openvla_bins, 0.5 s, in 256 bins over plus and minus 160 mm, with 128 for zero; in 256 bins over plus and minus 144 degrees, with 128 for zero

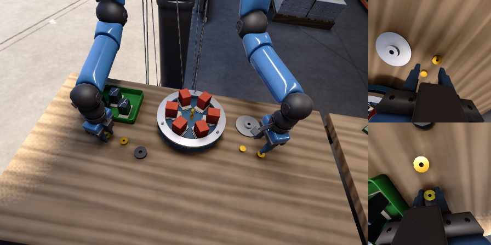R -297 48 727, -8 55 83, -33 78 -54, 28. L 285 77 701, -9 54 84, 18 84 -52, 48. Base. Camera 673, 8 -55 -83

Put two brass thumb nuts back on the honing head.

128 128 128 128 128 128 47 138 149 138 129 122 119 129 128 128 128
